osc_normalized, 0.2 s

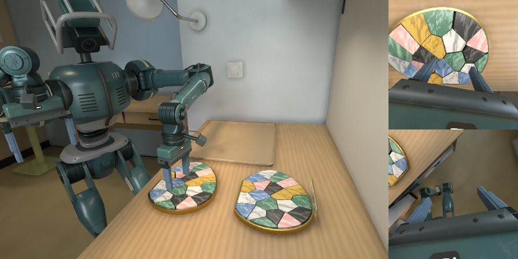R 340 -257 229, 0 0 -100, 0 -100 0, 110. L 484 27 58, 0 -1 -100, 24 -97 1, 80. Base. Camera 980 -355 444, -68 64 -35, 70 71 -7

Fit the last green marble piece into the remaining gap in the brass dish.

[0.000, 0.000, 0.000, 0.000, 0.000, 0.000, -1.00, -0.020, 0.080, 0.118, 0.000, 0.000, 0.000, -0.99, 0.000, 0.000, 0.000]
